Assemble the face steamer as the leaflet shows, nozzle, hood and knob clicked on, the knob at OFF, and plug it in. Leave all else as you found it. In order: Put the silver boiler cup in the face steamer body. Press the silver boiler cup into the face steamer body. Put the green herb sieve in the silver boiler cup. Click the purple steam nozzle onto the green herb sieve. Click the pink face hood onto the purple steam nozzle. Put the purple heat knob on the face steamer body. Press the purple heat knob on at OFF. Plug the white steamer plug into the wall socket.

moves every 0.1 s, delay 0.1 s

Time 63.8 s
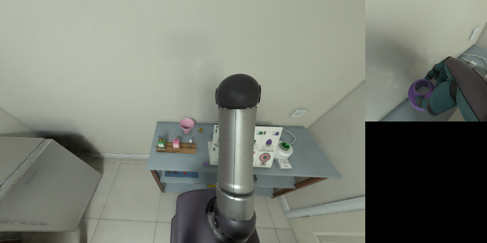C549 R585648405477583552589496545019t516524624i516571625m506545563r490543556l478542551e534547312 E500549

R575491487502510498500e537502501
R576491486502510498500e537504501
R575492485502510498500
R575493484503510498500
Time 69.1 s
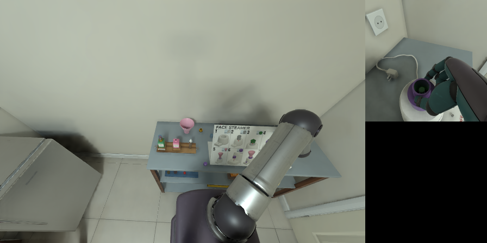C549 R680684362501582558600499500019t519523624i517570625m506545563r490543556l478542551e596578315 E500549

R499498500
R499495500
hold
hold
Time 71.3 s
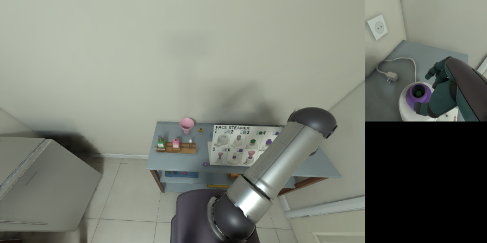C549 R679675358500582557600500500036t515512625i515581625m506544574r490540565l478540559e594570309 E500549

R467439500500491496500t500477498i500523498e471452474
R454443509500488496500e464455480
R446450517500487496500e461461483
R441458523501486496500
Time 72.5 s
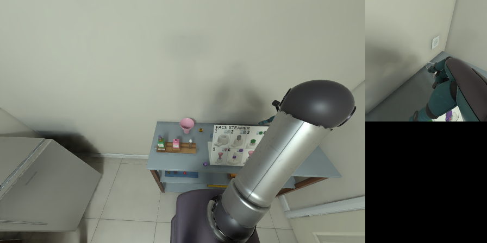C549 R629641379486582555593492535071t515487623i515602625m506544574r490540566l479539560e565541296 E500549

R431497532500489501500
R431500531500489501500e472498509
R430503531500489502500e471499512
R430506530499489502500
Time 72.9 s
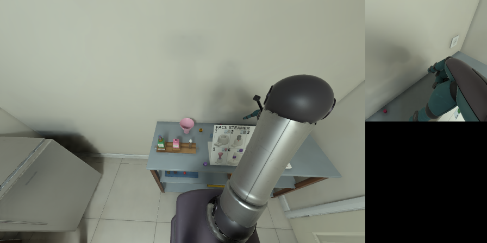C549 R607640389479582553588493546071t515487623i515602625m506544574r490540566l479539560e556539298 E500549

R430508529499490502500
R429509527499490502500
R429511526499491502500
R428513524499491502500
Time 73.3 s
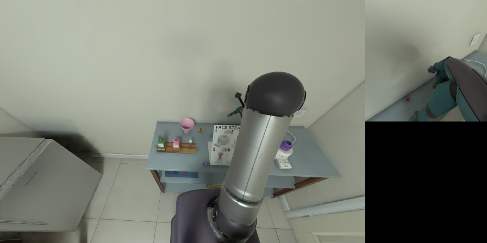C549 R585643398472582549583495556071t515487623i515602625m506544574r490540566l479539560e547540302 E500549

R428515522499491502500
R428516519499491502500
R428518517500491502500
R429521514500492502500e459516516
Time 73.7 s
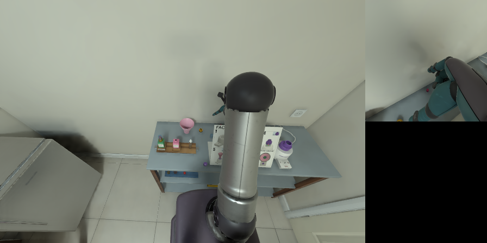C549 R562648405465582545577498563071t515487623i515602625m506544574r490540566l479539560e537543307 E500549

R430526512501492503500e457519518
R432531509502492504500e458523520
R436537506503491505500e460528522
R440544503504491506500
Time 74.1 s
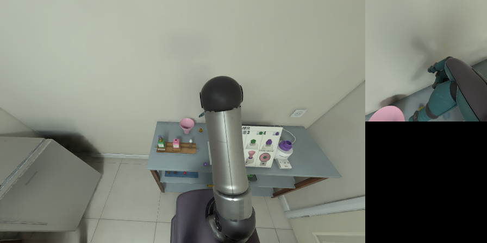C549 R539656409459581542571499570071t515487623i515602625m506544574r490540566l479539560e525548312 E500549

R446549500505491507500
R452553497506492508500
R461550495506493507500
R471542494506495506500
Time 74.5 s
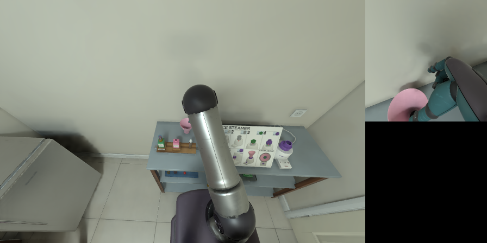C549 R520673409448574542563501577071t515487623i515602625m506544574r490540566l479539560e512562322 E500549

R482529494
R491516495
R497507497501499501500
hold
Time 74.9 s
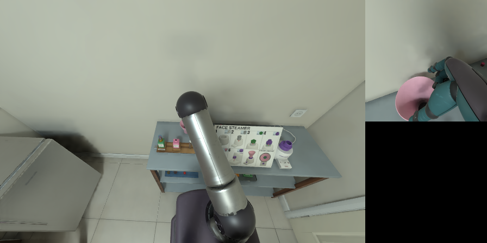C549 R516680408445571543562500579071t515487623i515602625m506544574r490540566l479539560e509568325 E500549

hold
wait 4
R502499499
hold
hold
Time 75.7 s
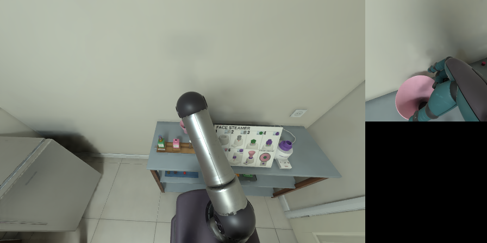C549 R515681408444571543561500579071t515487623i515603625m506544574r490540566l479539560e509569326 E500549

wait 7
Rt500497499i501508497m500501506r500500502
Rt500489494i503516492m498514526r499503518l501498506
Rt499482489i505521487m497550540r497527543l498508530
Rt498481487i505520487m498572531r496568543l493544545
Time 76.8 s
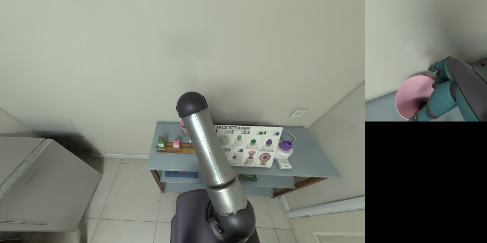C549 R516681408444571543561500579084t515481620i517612621m505549590r490540576l480537563e509569326 E500549

Rt500486489i504515488m500568510r498586520l488580523
Rt501493493i502508492m501540495l491578494
Rm500520492l495546479
Rm500509496r501509494l501515487
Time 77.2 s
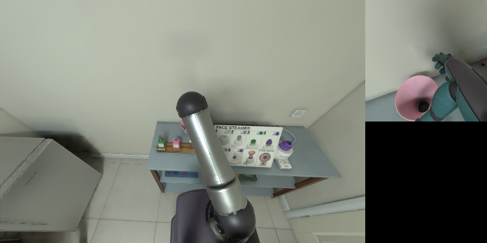C549 R516681408444571543561500579096t514464608i521630608m504621612r487622610l469609598e509569326 E500549

R500501500l501505495
R496508503e493511504
R491516507t500504504i500495504m500496504r500496504l502496504e489518507
R487521510t500505505i500495505e486524509
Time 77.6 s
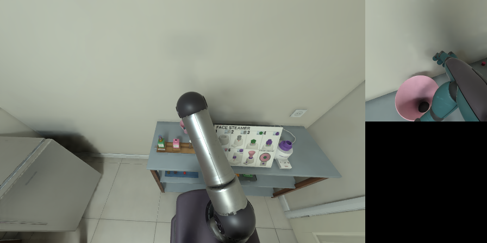C549 R515682409444571543561500579096t515464607i521630607m504630608r488630604l469625584e509570326 E500549

R486523511m500495504l501496504
R488522510t500503503i500496503m500496503r500496503
R490519508t500501500i500498501m500499501
R493513505t500506503i500496502m500498501
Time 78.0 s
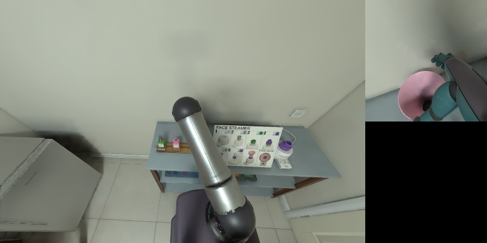C549 R511689412444571543561500579096t515469612i521625612m504625613r488626609l472617592e505577329 E500549

Rt500501500i500499500m500499500
Rt500505503i500497502m500498501
Rt500498500i500498503m500496504r500496504l500494505
Rt500501501
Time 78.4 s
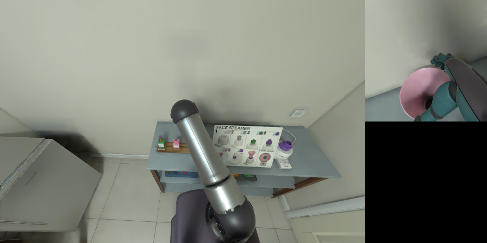C549 R509692413444571543561500579096t515472613i521622613m504623614r488624610l471617592e503581330 E500549

Rt500501501i500496503m500496504r500495504
Rt500503502i500493505m500495504r500494504l500492506
Rt500504502i500493504m500494503r500494504l500492505
Rt500504503i500494504m500494504r500494504
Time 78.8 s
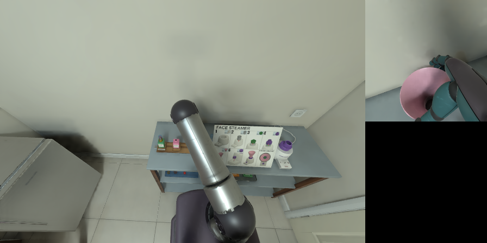C549 R509692413444571543561500579096t515474615i521618617m504618619r488618615l472608600e503581330 E500549

Rt500504502i500493504m500494503r500494503l500498501
Rt500504502m500495503r500494503
Rt500504502i500493503m500495503r500494503
Rt500504503i500498501m500495503r500495502l500504498
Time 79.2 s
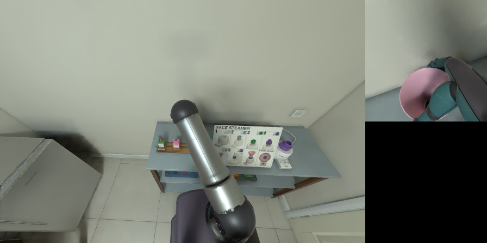C549 R509692413444571543561500579096t515479618i521610622m504611623r488611620l472602604e503581330 E500549

Rt500499499m500495501r500495501
Rm500494500r500495500
Rm500495500r500495500l500501499
Rt500499499m500494500r499495500
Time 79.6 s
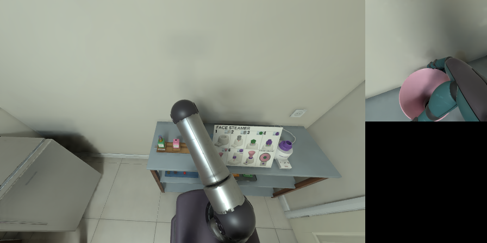C549 R509692414444571543561500579096t515479618i521609623m504604625r488604622l472605602e503581330 E500549

Rm500494500r499495500
Rm500494500r500495500
Rt500504502i500496502m500499501r500499500l500498501
Rt500512505i500492503m500498501
